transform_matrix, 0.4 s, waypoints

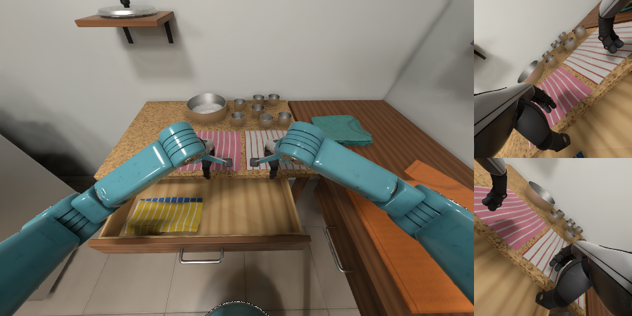R 538 -106 847, 2 0 -100, 100 0 2, 56, tips 15 11 124, 21 82 125, 4 82 125. L 537 89 847, 2 0 -100, -100 0 -2, 56, tips 15 -11 124, 21 -82 125, 4 -83 125. Base. Head 0 47. Camera 193 0 1255, 68 0 -73, 0 -100 0
right matrix: -0.001 1.000 0.015 0.538 1.000 0.001 -0.001 -0.106 -0.001 0.015 -1.000 0.847; gripper: 0.056; thumb: 0.015 0.011 0.124; index: 0.021 0.082 0.125; middle: 0.004 0.082 0.125
left matrix: -0.002 -1.000 0.018 0.537 -1.000 0.002 0.002 0.089 -0.002 -0.018 -1.000 0.847; gripper: 0.056; thumb: 0.015 -0.011 0.124; index: 0.021 -0.082 0.125; middle: 0.004 -0.083 0.125
base: 0.000 0.000 0.000
head: 0.000 0.819

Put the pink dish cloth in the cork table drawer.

right matrix: -0.016 1.000 0.012 0.659 1.000 0.016 -0.002 -0.011 -0.002 0.012 -1.000 0.826; gripper: 0.058; index: 0.021 0.083 0.125; middle: 0.005 0.083 0.125
left matrix: 0.019 -1.000 0.018 0.656 -1.000 -0.019 -0.002 0.182 0.002 -0.018 -1.000 0.826; gripper: 0.058; index: 0.021 -0.083 0.125
head: 0.000 0.822
